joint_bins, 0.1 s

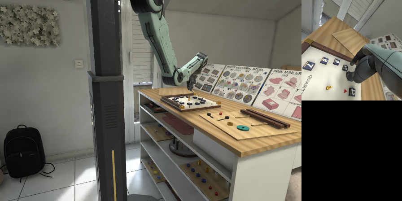R joints -27 26 86 27 -86 -45, 577 369 106, 0 1 -100, 24 97 1, 13, tips 20 34 148, 21 81 149, 8 52 89, -13 49 79. Torso joints 725. Base. Camera -231 -804 371, 37 90 -25, 93 -38 0

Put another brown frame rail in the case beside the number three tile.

137 122 138 125 127 135 36 128 127 129 128 128 128 128 128 128 128 129 128 128 128 128 128
